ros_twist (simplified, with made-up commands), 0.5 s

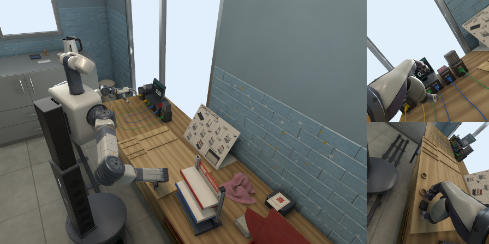R 194 -467 41, 0 0 -100, 55 84 0, 38, tips 15 20 124, 23 73 126, 6 73 125, -10 40 66, -21 39 60. L 588 240 191, 53 -31 -79, -73 32 -61, 70, tips 15 -5 125, 24 -89 126, 7 -89 125, -10 -40 66, -22 -39 60. Base. Camera -458 -1179 1176, 64 52 -57, 67 -74 6

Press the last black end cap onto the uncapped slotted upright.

right_twist: {linear: {x: -0.001, y: -0.001, z: -0.030}, angular: {x: 0.00, y: 0.00, z: 0.00}}
right_gripper: {position: 0.038}
right_thumb: {thumb_x: 0.000, thumb_y: 0.000, thumb_z: 0.000}
right_index: {index_x: 0.002, index_y: 0.001, index_z: -0.001}
right_middle: {middle_x: 0.000, middle_y: 0.000, middle_z: 0.000}
right_ring: {ring_x: 0.000, ring_y: 0.000, ring_z: 0.000}
right_little: {little_x: 0.000, little_y: 0.000, little_z: 0.000}
left_twist: {linear: {x: 0.000, y: 0.000, z: 0.000}, angular: {x: 0.00, y: 0.00, z: 0.00}}
left_gripper: {position: 0.070}
left_thumb: {thumb_x: 0.000, thumb_y: 0.000, thumb_z: 0.000}
left_index: {index_x: 0.000, index_y: 0.000, index_z: 0.000}
left_middle: {middle_x: 0.000, middle_y: 0.000, middle_z: 0.000}
left_ring: {ring_x: 0.000, ring_y: 0.000, ring_z: 0.000}
left_little: {little_x: 0.000, little_y: 0.000, little_z: 0.000}
cmd_vel: {linear: {x: 0.000, y: 0.000}, angular: {z: 0.000}}
